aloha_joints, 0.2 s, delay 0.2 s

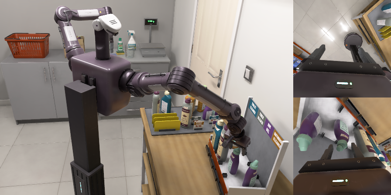R joints 34 122 -78 93 -23 25 94, 285 -696 196, 40 -7 -91, 16 99 0, 59. L joints -6 145 18 100 -84 55 116, 414 356 478, 0 0 -100, 0 -100 0, 110. Torso joints 925. Base. Camera -762 -888 959, 72 53 -45, 61 -80 3
[-0.099, 2.525, 0.314, 1.749, -1.464, 0.952, 2.017, 1.00, 0.596, 2.134, -1.354, 1.619, -0.410, 0.441, 1.634, 0.54, 0.925, 0.000, 0.000, 0.000]

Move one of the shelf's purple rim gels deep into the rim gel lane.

[-0.099, 2.525, 0.314, 1.749, -1.464, 0.952, 2.017, 1.00, 0.598, 2.122, -1.368, 1.614, -0.399, 0.431, 1.633, 0.54, 0.925, 0.000, 0.000, 0.000]
